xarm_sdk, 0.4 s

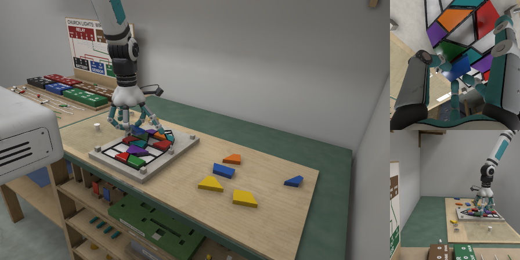R 504 143 79, 0 -4 -100, -100 0 0, 31, tips 0 -24 133, 101 -33 138, 14 19 133, -14 19 133, -97 -32 141. Base. Camera 20 -423 438, 75 49 -44, 57 -82 5
arm.set_servo_cartesian([503.6, 143.3, 79.3, -179.7, -2.6, -90.0])
arm.set_gripper_position(167)
arm.move_thumb(0.0, -23.9, 133.4)
arm.move_index(101.3, -33.0, 138.4)
arm.move_middle(13.8, 19.0, 132.7)
arm.move_ring(-13.8, 18.7, 133.0)
arm.move_little(-97.2, -31.8, 140.9)
base.move(0.0, 0.0, 0.0)

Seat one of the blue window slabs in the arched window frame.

arm.set_servo_cartesian([413.8, 140.9, 65.7, -180.1, -2.4, -87.5])
arm.set_gripper_position(89)
arm.move_thumb(0.0, -20.0, 130.5)
arm.move_index(96.9, -31.8, 141.2)
arm.move_middle(14.3, 16.2, 131.7)
arm.move_ring(-14.5, 14.9, 131.0)
arm.move_little(-97.6, -32.0, 140.5)
